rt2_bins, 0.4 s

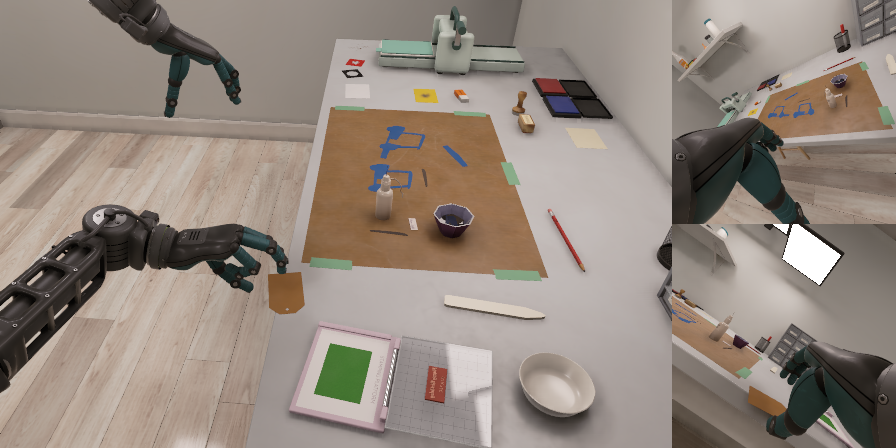R 431 -280 784, 56 -35 -75, 63 -40 66, 57, tips 15 13 125, 23 86 126, 6 84 126, -10 40 66. L 460 -4 947, 0 0 -100, -100 0 0, 96, tips 15 12 123, 21 -106 124, 4 -106 125, -13 -107 122. Base. Camera 211 -848 1336, 42 68 -60, 86 -51 2

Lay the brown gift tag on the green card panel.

0 127 128 120 114 104 138 191 128 136 128 128 116 128 128 116 128 128 128 128 128 128 128 128 128 128 0 128 128 128 128 128 128 128 128 128 128 128 128 128 128 128
